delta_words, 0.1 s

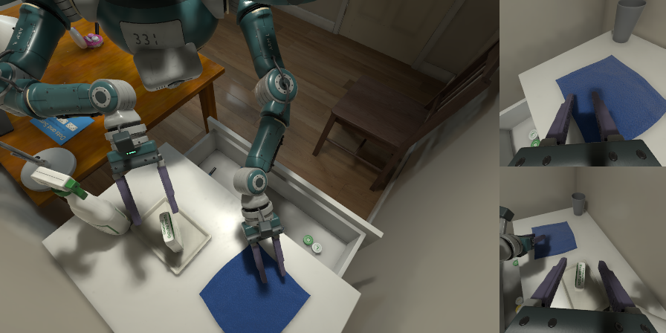R -176 482 179, 25 68 -68, -94 0 -35, 62. L 69 632 88, 25 66 -71, -94 0 -33, 35. Camera 668, 2 86 51, 100 -2 0

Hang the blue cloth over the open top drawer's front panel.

R right 0 tipaway 0 L down 16 tipaway 0
